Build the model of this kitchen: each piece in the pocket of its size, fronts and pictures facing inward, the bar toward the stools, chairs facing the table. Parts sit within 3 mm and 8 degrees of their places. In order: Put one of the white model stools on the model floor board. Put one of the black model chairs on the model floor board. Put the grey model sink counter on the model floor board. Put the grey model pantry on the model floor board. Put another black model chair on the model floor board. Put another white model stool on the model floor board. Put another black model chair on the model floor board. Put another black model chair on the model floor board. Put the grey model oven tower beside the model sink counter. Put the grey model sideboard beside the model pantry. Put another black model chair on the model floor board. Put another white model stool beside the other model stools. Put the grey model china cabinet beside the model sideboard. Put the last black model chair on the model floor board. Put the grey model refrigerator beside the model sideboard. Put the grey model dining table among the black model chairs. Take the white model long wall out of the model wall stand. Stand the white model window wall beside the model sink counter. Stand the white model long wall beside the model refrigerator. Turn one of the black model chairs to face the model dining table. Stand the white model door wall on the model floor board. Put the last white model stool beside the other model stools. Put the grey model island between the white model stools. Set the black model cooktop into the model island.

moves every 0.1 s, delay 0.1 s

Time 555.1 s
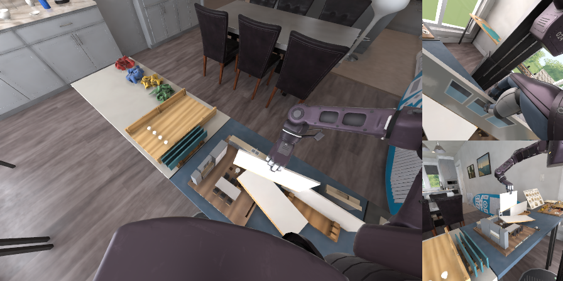C558 R559625298498600496448496415005t513530604i520547606m505548606r491534552l482533547e600547275 E510558

R501499511500519500500l501501498e505500493
R501499511501519500500r500500498e506501492
R500499510501519501500t500506498m500498499r500501498e505501493
R500499510501519500500t500505499i499497499r500500499e505501493
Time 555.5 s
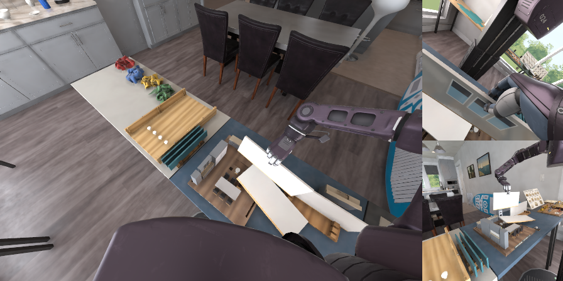C558 R559625303497600497426496433004t513530605i520547606m505547605r492535550l482534545e602548273 E510558

R501499510500519500500t500504499m500499500e508508489
R501499510500519500500t500503499i500498499r500499501l500500501
R501500510501519500500r500500502l500500502
R500499511501519500500r500500502
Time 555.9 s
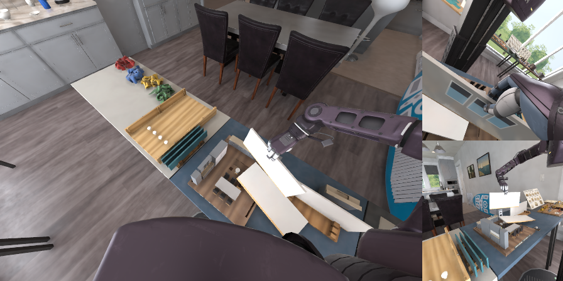C558 R560625307496600499410496456005t513529605i520547606m506548606r492534550l482534545e605549269 E510558

R500499511501519500500t501503499r500500502l500499502
R500499510501519500500i499499500
R500499510501519500500t501504499m500498499
R500498510500519500500t501506499i499498500
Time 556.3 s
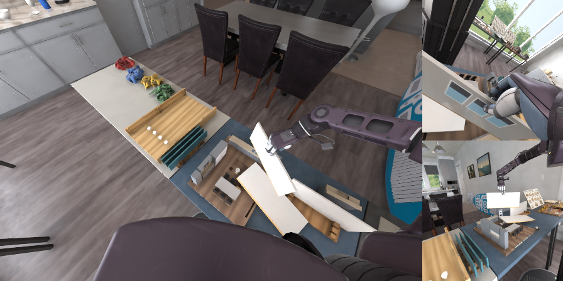C558 R561625312496600501402496483006t513529605i520547606m506548606r492534553l482533548e607550266 E510558

R500498510500519501500t500505499i500497499e504505491
R500499511501519500500t500504499e505503490
R501499510501519500500t500503499e504500492
R500499510501519500500i499498499e503496495
